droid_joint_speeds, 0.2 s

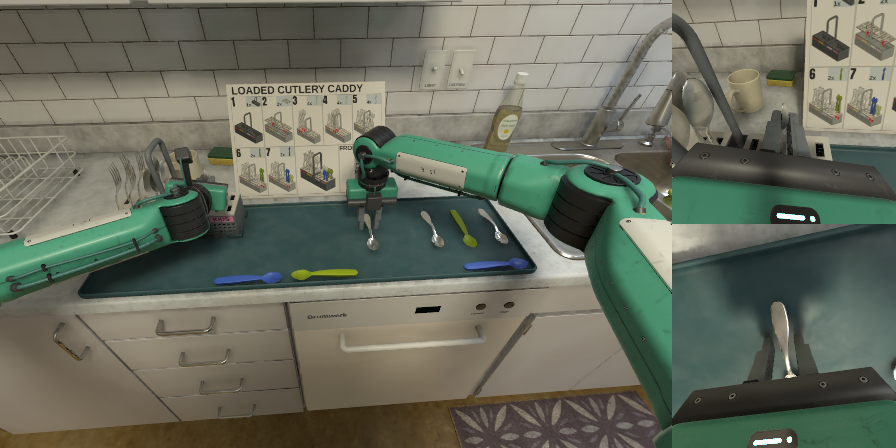R joints 87 21 -94 69 -92 84 47, 717 -118 933, 0 0 -100, 2 -100 0, 26. L joints 74 48 -85 104 4 -63 -107, 768 260 1040, 95 12 -28, 5 -97 -22, 9. Torso joints 647. Base. Head -3 41. Camera 141 -4 1446, 75 -4 -66, -6 -100 0

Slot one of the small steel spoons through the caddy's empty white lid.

[0.00, 0.00, 0.00, -0.01, 0.00, 0.00, 0.00, 0.77, 0.01, 0.00, -0.01, -0.01, 0.02, 0.00, -0.02, 1.00, 0.000, 0.000, 0.000, 0.00, 0.00, 0.00]
